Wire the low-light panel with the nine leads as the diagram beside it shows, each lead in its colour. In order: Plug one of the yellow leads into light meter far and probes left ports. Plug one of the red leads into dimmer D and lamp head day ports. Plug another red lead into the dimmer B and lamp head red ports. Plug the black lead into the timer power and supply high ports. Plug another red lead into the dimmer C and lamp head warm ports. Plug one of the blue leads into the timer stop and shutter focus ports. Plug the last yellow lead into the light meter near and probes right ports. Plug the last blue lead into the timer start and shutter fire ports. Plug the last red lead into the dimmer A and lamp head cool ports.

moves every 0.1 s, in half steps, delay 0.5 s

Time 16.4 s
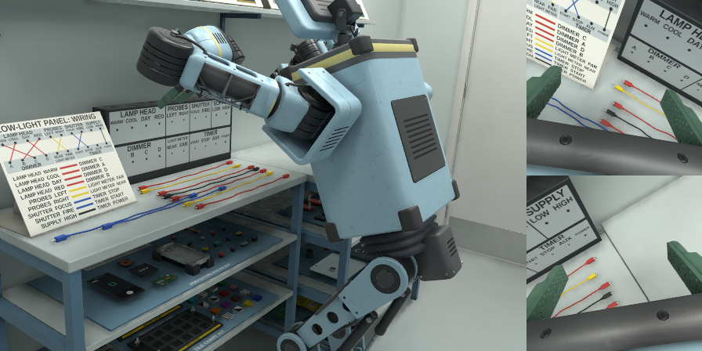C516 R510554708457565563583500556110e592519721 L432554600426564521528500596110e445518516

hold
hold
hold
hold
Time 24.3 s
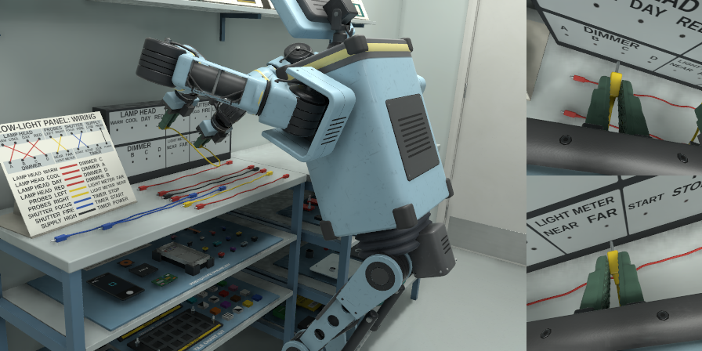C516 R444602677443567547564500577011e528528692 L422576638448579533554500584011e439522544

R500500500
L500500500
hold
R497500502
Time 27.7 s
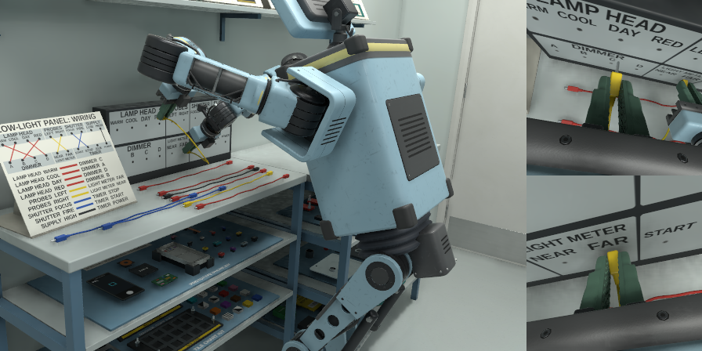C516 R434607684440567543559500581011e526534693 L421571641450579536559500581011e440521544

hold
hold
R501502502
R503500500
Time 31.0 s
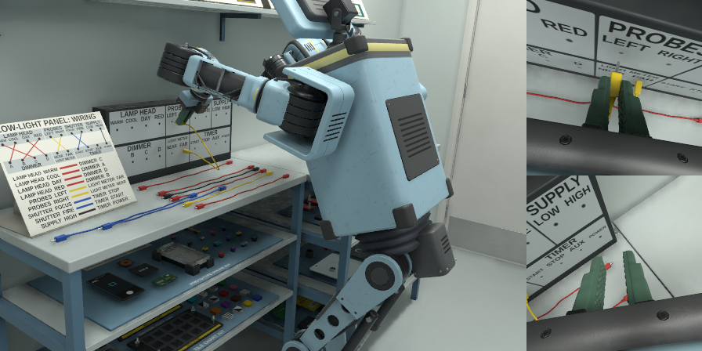C516 R491568708464567565587500549021e570508714 L431580669450579536559500581011e445526573

L492500506
L490500507501500502500
R500502500 L489500508
L487500509e504496505
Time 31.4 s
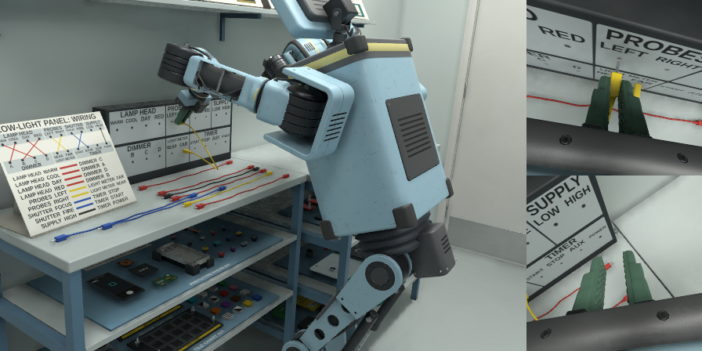C516 R491568708464567565587500549021e570508714 L429580670450579536558500581011e445526574

L487500509
L484500512
L482500513
L479500515
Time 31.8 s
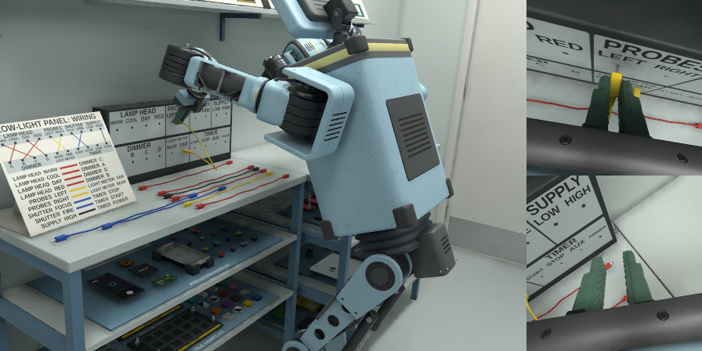C516 R491568708464567565587500549021e570508714 L428580671450579536559500581011e446527575

L481500514
L477500516
L472500520
L495502504501500502500
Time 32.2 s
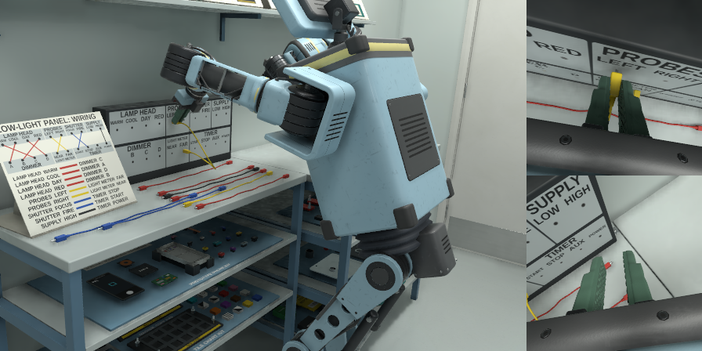C516 R491568708463566565587500549021e570508714 L427580672451580535558500581011e446527577

hold
L496502505
hold
hold
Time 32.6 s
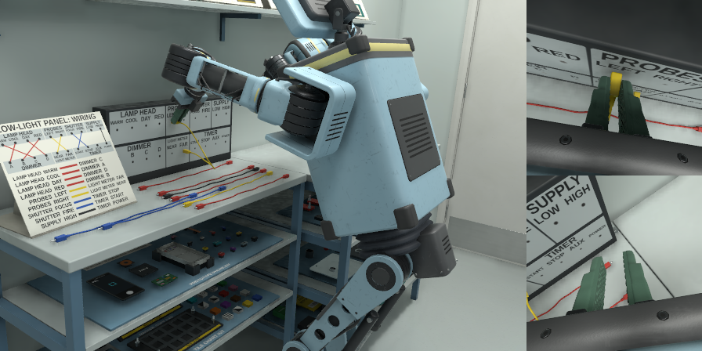C516 R492568707463566565587500549021e570508714 L426580672451580535559501581011e447527577

L495502506
L495500506504500502500
L496500505
L498500504
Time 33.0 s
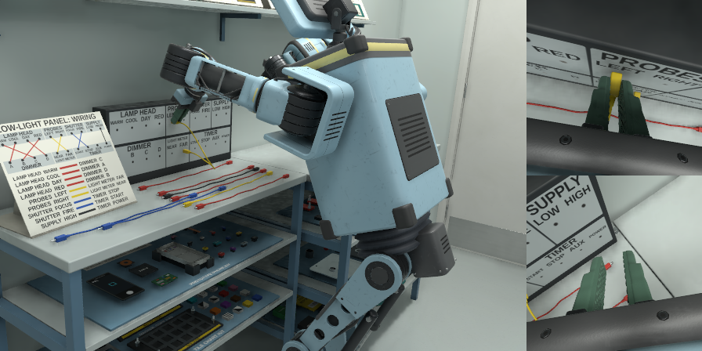C516 R491568708464567565587500549021e570508714 L426580672451580535558501581011e446527577

hold
hold
L500500500500500500500
hold
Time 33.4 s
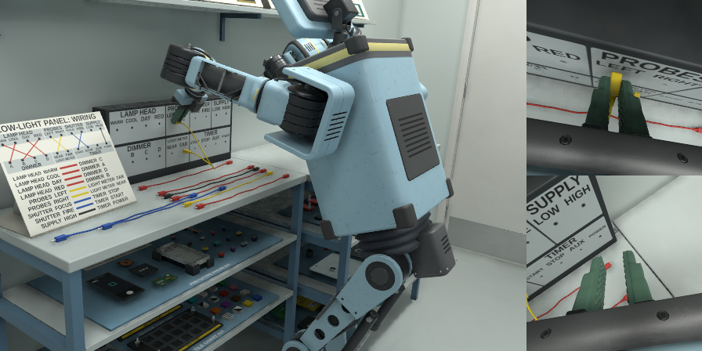C516 R491569708464567565587500549021e570508714 L426580672451579535558500581011e446527577

hold
hold
L500500500500500500510
hold
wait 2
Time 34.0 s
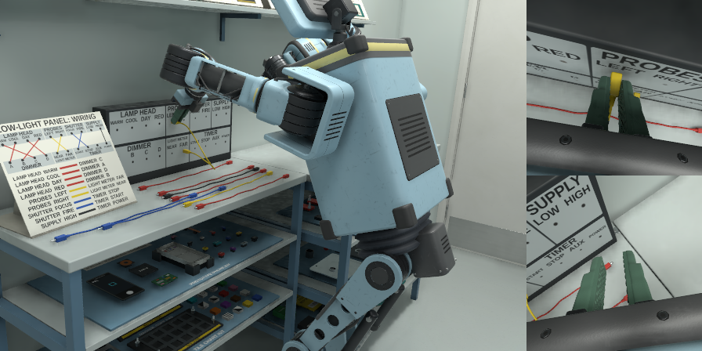C516 R491569708464567565587500549021e570508714 L426580672450579535558500581011e446527576

R498502501500502500515 L500498500
R494504502500506500500 L506490498
R488508504500512500500 L511480492501500502500
R481514509500522500500 L519468481
R475520513500532500500 L522464472500496500515
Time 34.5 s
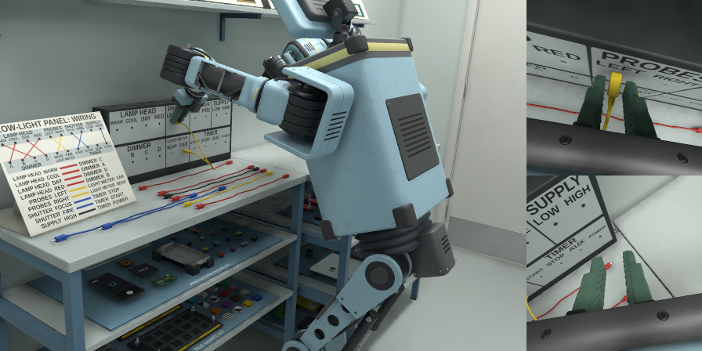C516 R491569708464567565587500549021e570508714 L426580672450579535558500581021e446527576

R469522512500536500500 L517476458500488500500
R469524512500538500500 L506494444500478500500
R469524512500538500500 L494512430500470500500
R468524513498538501500 L487524421500464500500e489496464
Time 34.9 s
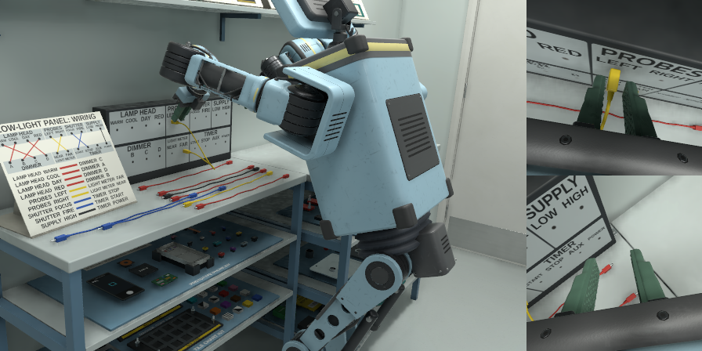C516 R488570709470567568592500540036e564509713 L429576670450579536558500581021e446524574

R468524513498538501500 L484530417500462500500e491496467
R469524512500536500500e443528465 L486530419500462500500
R471524511500536500500 L486532419499462498500
R471524511501534502500 L486528419499462498500
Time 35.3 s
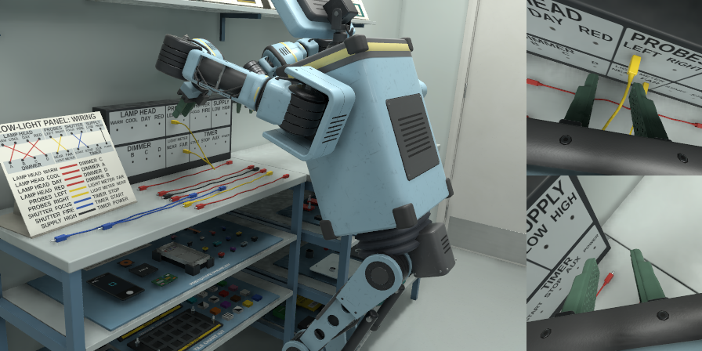C516 R482576712491567574599500512036e549513707 L431573658445578528545500589036e444521568

R479542508500526500500 L486536416497462500500
R485550506500520500500 L487532421498462501500
R491564504 L487534431500462500500
R496576501501502502500 L481540447500464500500
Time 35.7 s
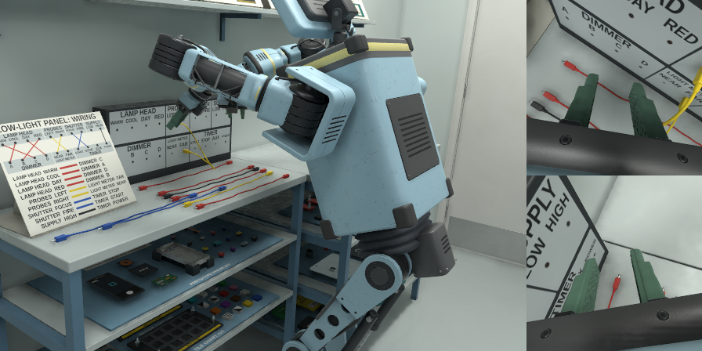C516 R475580716513567573599500483036e536520699 L427579640439578512518499598036e442521560

R500580500e486542495 L475550476500466500500
R500578500e487538492 L471558501499468498500
R498574501 L467562516497470500500
R498564501 L466564522498470501500
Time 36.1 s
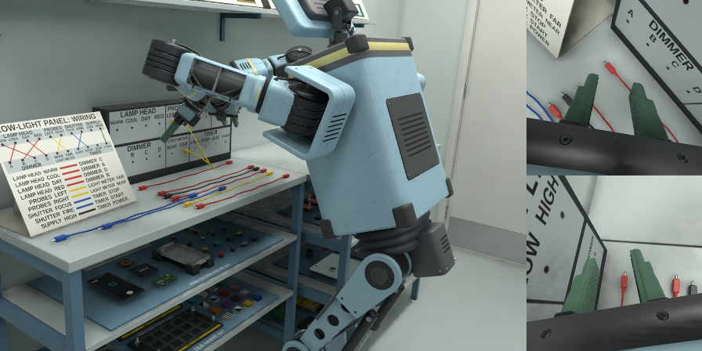C516 R471592717524567570595499468036e529531694 L424587623438578493489499599036e439525554

R500546500 L466566525501470502500
R502526499 L469562525501472502500e515542558
R500510500 L474550522500478500500
L482538516500484500500
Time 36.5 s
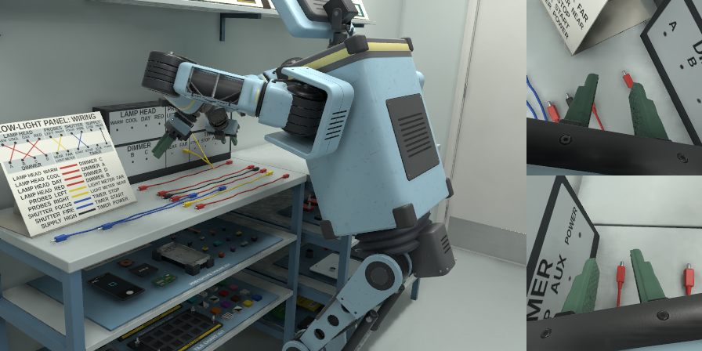C516 R471609717524567570595500468036e526540693 L418600621442579478464500593036e439533560

L489522508501490502500
L495508504
hold
hold
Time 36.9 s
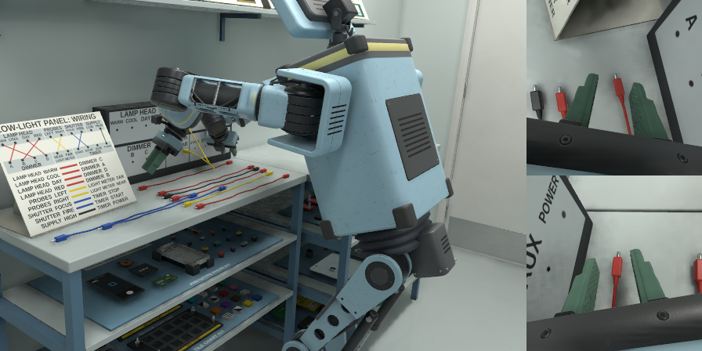C516 R471616717524567570595500468036e525545692 L411613626448578465445501584036e442543572

R501508504500500500493 L498510501502500499494
R500518507 L497518500
R500526507500502500500 L499526498
R500528507 L497530500
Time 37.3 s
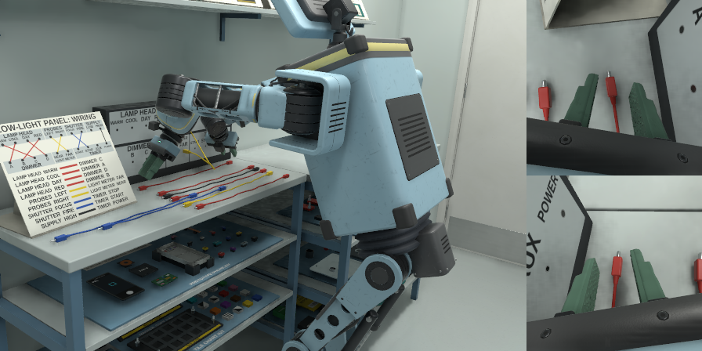C516 R471616717524567570595500468036e525545692 L409616627449578463441500581036e443546575

R501528504 L497528500500502497500
R501522502 L500522500
R500514500 L500514500500500500500
R500508500 L500508500
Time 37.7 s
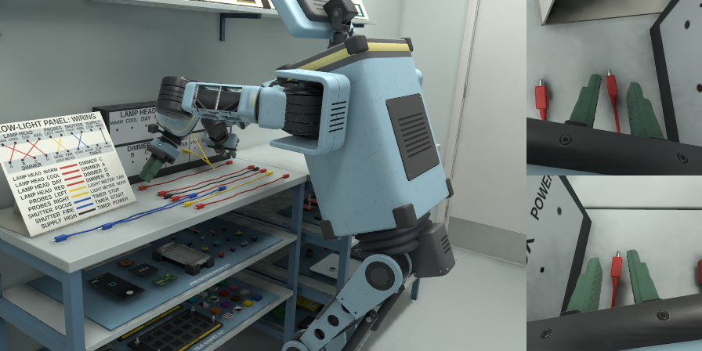C516 R471619718524567570594500467029e525548692 L409619627450579464441500581030e443548575

hold
hold
R500502500499500498471
L500502500
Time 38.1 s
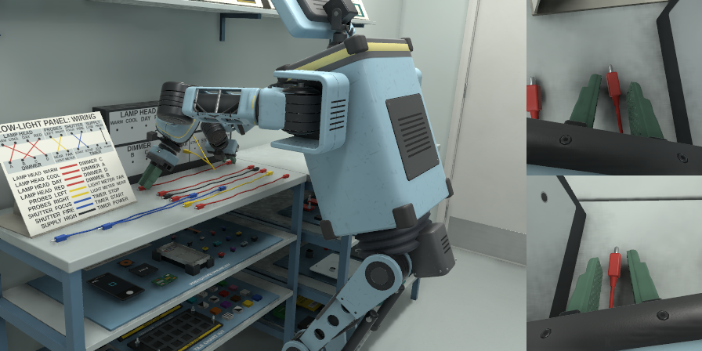C516 R471624719524567570594500467029e524551691 L409624627450579464442500581030e444551576

R500502500500500500500
hold
hold
hold
L500502500500500500470
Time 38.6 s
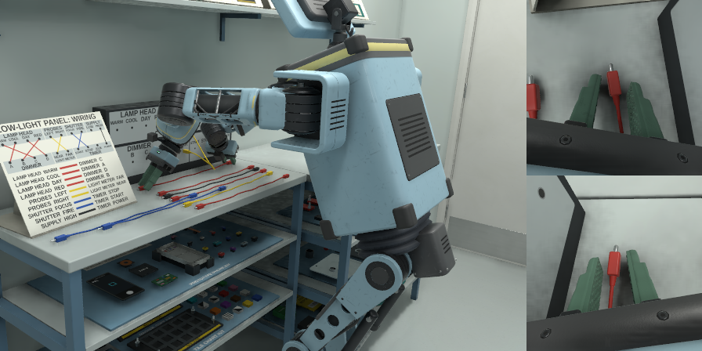C516 R471625718525567570594499467013e524552691 L409625627450579464442500581030e444551576

hold
R498500501
hold
hold
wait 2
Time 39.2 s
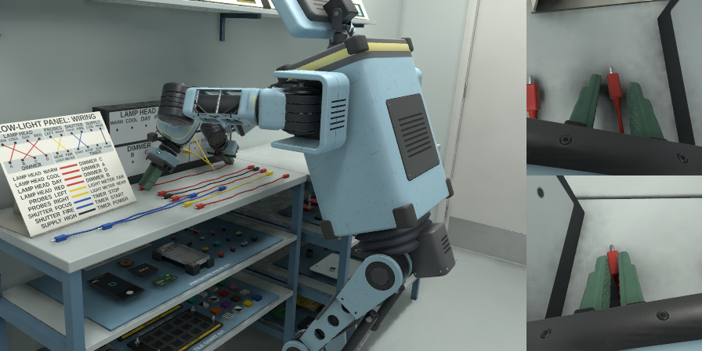C516 R471625718525567570594499467011e524552691 L409625627450579464442500581019e444551576

hold
R500494500 L502496499
R504486495 L505488496
R515478487500502500500 L515476489500498500500
R530472476500504500500e509466516 L529470482500496500500
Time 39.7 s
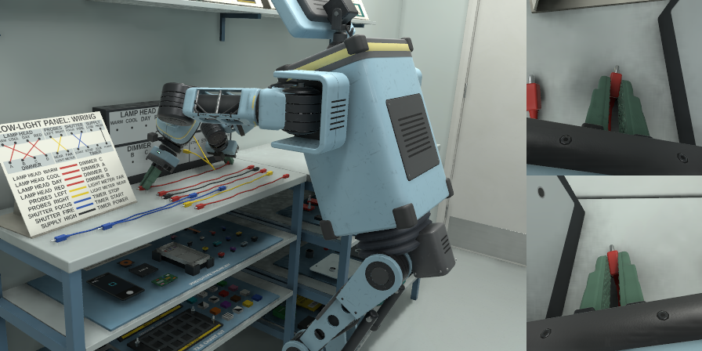C516 R471625718525567570594500467011e524552691 L409625627450579464442500581011e444551576

R551474461500508500500e516462523 L549472469500492500500e488472474
R568478448500510500500e522466526 L566478455500490500500e488476469
R580482440500512500500e524472527 L577480446500488500500e489482464
R585480436499514498500e522476524 L582480443500486500500e490486465
R585482433499512498500e519484519 L580482444497488500500e492476476
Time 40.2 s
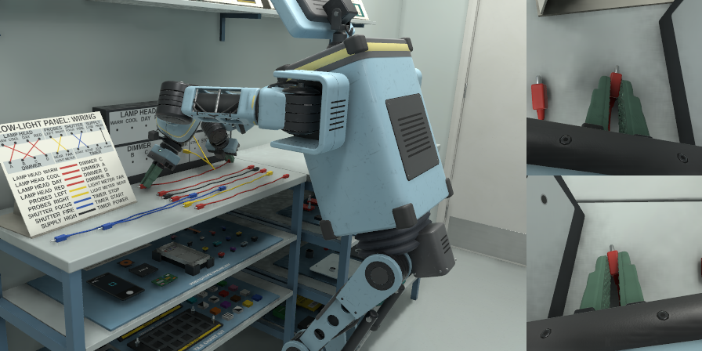C516 R473621716525567570594500466011e526547693 L412621626451579464441500581011e442548573

R576480435500510500500e510474507 L573478447497492500500e497466485
R555476443500500497500e499458491 L557470456499500498500e498464480
R528472450500488497500e494460485 L537464466499510498500e499458478
R502466454499476498500 L518458477499522498500e504444482
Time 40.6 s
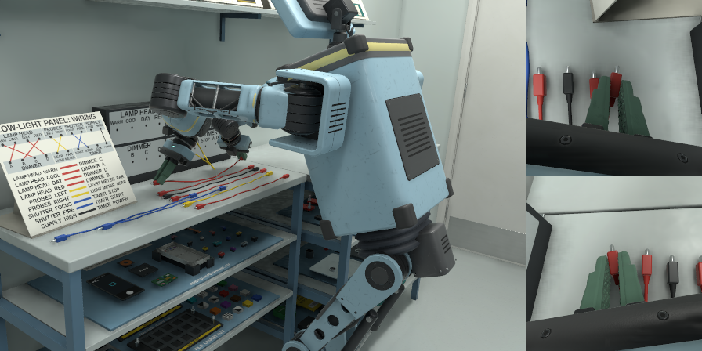C516 R489616705529567568592501460011e531540699 L426616616453579461435499576011e439543565

R485462459499466498500 L505452486500532500500e504444472
R477460462500462500500e491456474 L499448491500536500500
R473460460500462500500e489442464 L496448491500534500500
R471464457500462500500e489452464 L494452492499536498500
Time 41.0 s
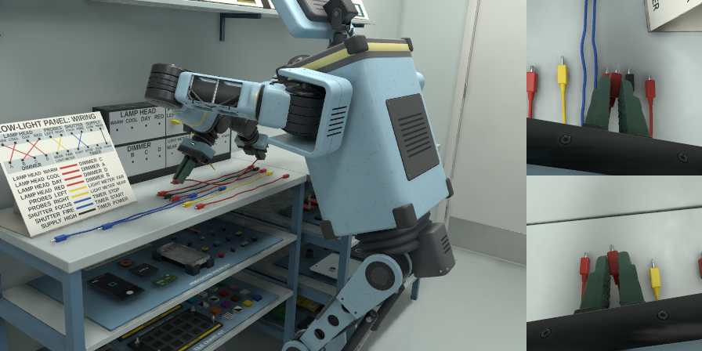C516 R502611693532567567590501457011e532534700 L440611606454579459433499574011e439538562

R463464455500462500500 L489452495500536500500
R448470452500462500500 L480460500500536500500
R432474448500462500500 L472468498500538500500
R419474443500462500500 L464466501500538500500e500504428
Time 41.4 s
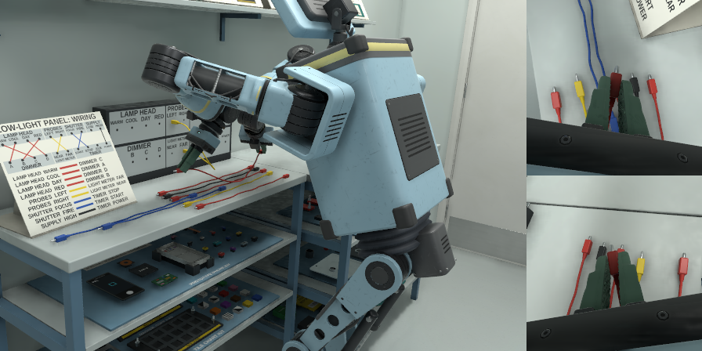C516 R500602683513567573598500483011e530522693 L442599602445579472454500589011e439525552

R415478441500462500500e479488454 L460468502500538500500
R414478439501462502500 L460470502500538500500
R414474439501462502500 L459466505501538502500
R414478439498462501500e480512470 L462472505501536502500
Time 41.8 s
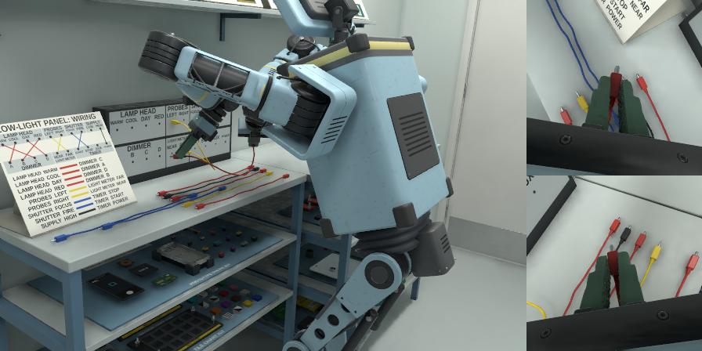C516 R490595673491567574599500512011e527517686 L438590601440579488480500598011e440519540

R414480439498462501500 L462472505500538500500
R416484442500462500500 L462472505500538500500
R418488448500464500500 L462472505500534500500
R426502470498472501500 L464478511500528500500
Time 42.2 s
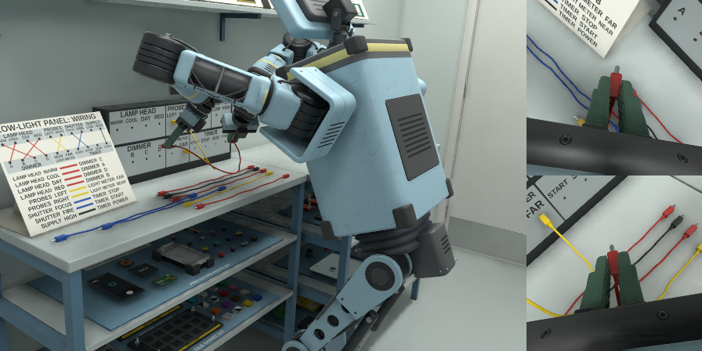C516 R471590659471566569592500540011e522515676 L429583602439579506510500600011e442520525

R434520494498478501500 L465484520501522502500
R441538518500484500500 L468490528500516500500
R447548533501488502500 L471494531500510500500
R451554541500490503500e493538507 L469494532500508500500e495490521
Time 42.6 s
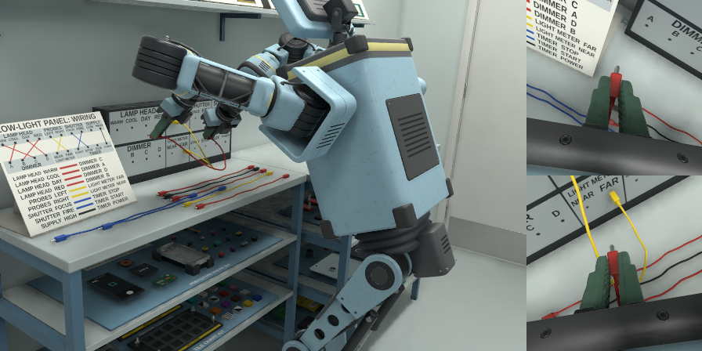C516 R452586646453567558577499564011e519518670 L421576603443579523537500593011e444522513

R452554542498492501500 L469494532500508500500e495490524
R452552540500492500500 L471492531500508500500e494496522
R455550537500492500500e493556507 L474496529500508500500e495500524
R464540531500494500500e497556512 L478494524501508502500e496496518
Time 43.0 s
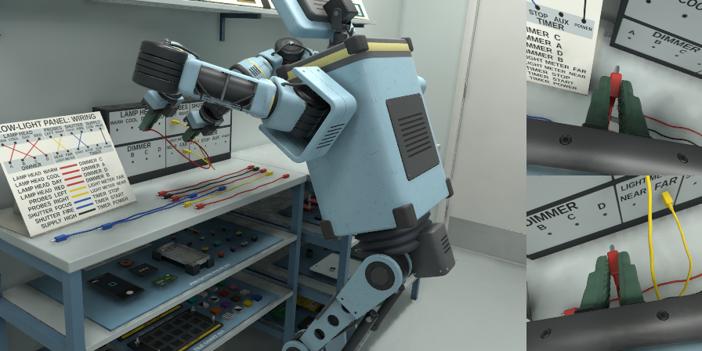C516 R437591646445567550566499575011e516525670 L413573608447579531551500586011e444523514

R476532525e499544508 L485500516
R488518514500498500500 L491498509
hold
hold
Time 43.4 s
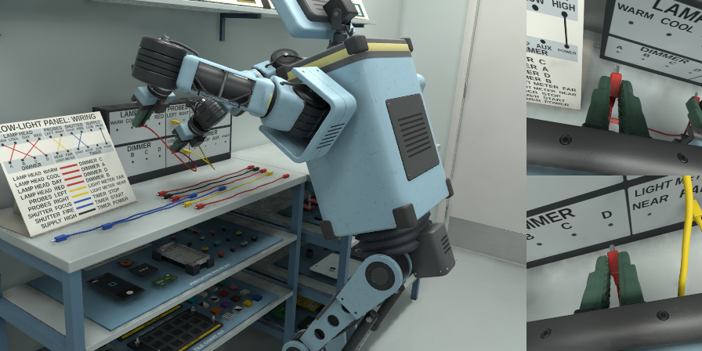C516 R426602654441566546561500579011e515535671 L407572615449579534556500583011e442522520

R501500502
hold
hold
L500500500500502500500
